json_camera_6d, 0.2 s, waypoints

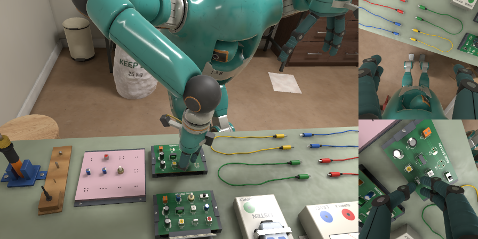R 23 105 625, -8 65 76, 40 -68 62, 6, tips 0 -13 145, 12 12 146, -12 10 146. L 310 -163 578, -7 73 68, -93 21 -32, 126, tips 0 75 145, 12 -74 147, -12 -74 147. Camera 547, 7 -73 -68
{"right": {"position": [0.023, 0.105, 0.625], "rotation": [-0.912, -0.356, 0.202, 0.401, -0.675, 0.619], "gripper": 0.006, "thumb": [0.000, -0.013, 0.145], "index": [0.012, 0.012, 0.146], "middle": [-0.012, 0.010, 0.146]}, "left": {"position": [0.310, -0.163, 0.578], "rotation": [0.372, 0.646, -0.666, -0.926, 0.208, -0.316], "gripper": 0.126, "thumb": [0.000, 0.075, 0.145], "index": [0.012, -0.074, 0.147], "middle": [-0.012, -0.074, 0.147]}}

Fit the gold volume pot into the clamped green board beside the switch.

{"right": {"position": [0.003, 0.097, 0.617], "rotation": [-0.907, -0.365, 0.211, 0.413, -0.671, 0.615], "gripper": 0.006, "thumb": [0.000, -0.013, 0.146], "index": [0.012, 0.013, 0.146], "middle": [-0.012, 0.012, 0.147]}, "left": {"position": [0.310, -0.163, 0.578], "rotation": [0.372, 0.646, -0.666, -0.926, 0.208, -0.316], "gripper": 0.126, "thumb": [0.000, 0.075, 0.145], "index": [0.012, -0.074, 0.147], "middle": [-0.012, -0.074, 0.147]}}
